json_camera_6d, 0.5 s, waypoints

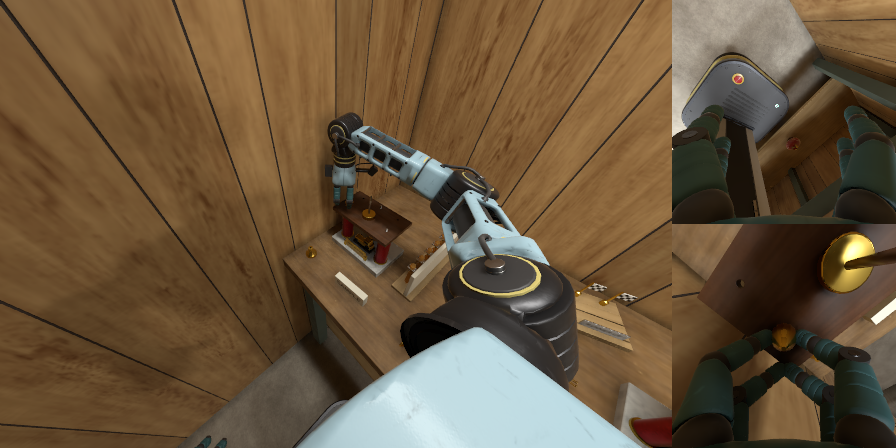R 22 -70 697, 0 71 71, -5 71 -71, 17, tips 19 -16 130, 19 17 131, -19 5 128, -19 -5 128. L -253 510 429, 21 42 89, 4 -91 42, 112, tips 19 66 131, 19 -66 131, -19 -66 131, -19 66 131. Base. Head -42 45. Camera 1374, 0 -71 -71
{"right": {"position": [0.022, -0.070, 0.697], "rotation": [0.999, 0.040, -0.035, -0.053, 0.706, -0.706], "gripper": 0.017, "thumb": [0.019, -0.016, 0.130], "index": [0.019, 0.017, 0.131], "middle": [-0.019, 0.005, 0.128], "ring": [-0.019, -0.005, 0.128]}, "left": {"position": [-0.253, 0.510, 0.429], "rotation": [-0.978, 0.054, 0.202, 0.037, -0.907, 0.419], "gripper": 0.112, "thumb": [0.019, 0.066, 0.131], "index": [0.019, -0.066, 0.131], "middle": [-0.019, -0.066, 0.131], "ring": [-0.019, 0.066, 0.131]}, "base": [0.000, 0.000, 0.000], "head": [-0.731, 0.784]}

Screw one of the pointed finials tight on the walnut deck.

{"right": {"position": [0.024, -0.074, 0.701], "rotation": [0.929, 0.263, -0.259, -0.369, 0.655, -0.659], "gripper": 0.002, "thumb": [0.019, 0.000, 0.123], "index": [0.019, -0.011, 0.117], "middle": [-0.019, -0.012, 0.117], "ring": [-0.019, 0.012, 0.117]}, "left": {"position": [-0.253, 0.510, 0.430], "rotation": [-0.978, 0.054, 0.202, 0.037, -0.907, 0.420], "gripper": 0.112, "thumb": [0.019, 0.066, 0.131], "index": [0.019, -0.066, 0.131], "middle": [-0.019, -0.066, 0.131], "ring": [-0.019, 0.066, 0.131]}, "base": [0.000, 0.000, 0.000], "head": [-0.732, 0.783]}
